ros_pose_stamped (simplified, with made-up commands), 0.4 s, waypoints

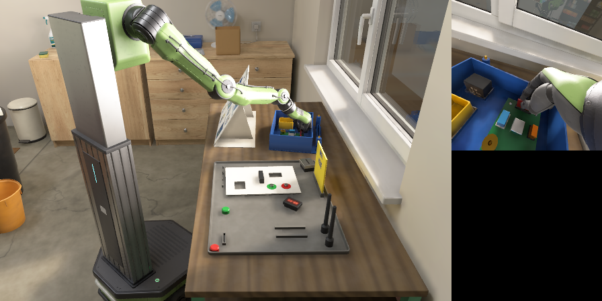R 629 -452 70, 24 14 -96, 52 -85 0, 0, tips 15 40 124, 24 53 125, 6 53 124, -10 43 55. Base. Camera -696 -1244 825, 63 60 -49, 68 -73 -2
pose: {position: {x: 0.6294, y: -0.4518, z: 0.0699}, orientation: {x: -0.953, y: -0.268, z: -0.134, w: 0.037}}
gripper: {position: 0.0000}
thumb: {thumb_x: 0.0154, thumb_y: 0.0402, thumb_z: 0.1239}
index: {index_x: 0.0236, index_y: 0.0529, index_z: 0.1250}
middle: {middle_x: 0.0058, middle_y: 0.0535, middle_z: 0.1241}
ring: {ring_x: -0.0104, ring_y: 0.0435, ring_z: 0.0554}
base: {forward: 0.0000, left: 0.0000, turn_left: 0.000}

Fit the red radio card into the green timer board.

pose: {position: {x: 0.6279, y: -0.4524, z: 0.0674}, orientation: {x: -0.949, y: -0.269, z: -0.161, w: 0.029}}
thumb: {thumb_x: 0.0206, thumb_y: 0.0822, thumb_z: 0.0970}
index: {index_x: 0.0171, index_y: 0.0281, index_z: 0.1105}
middle: {middle_x: 0.0037, middle_y: 0.0311, middle_z: 0.1093}
ring: {ring_x: -0.0103, ring_y: 0.0431, ring_z: 0.0554}
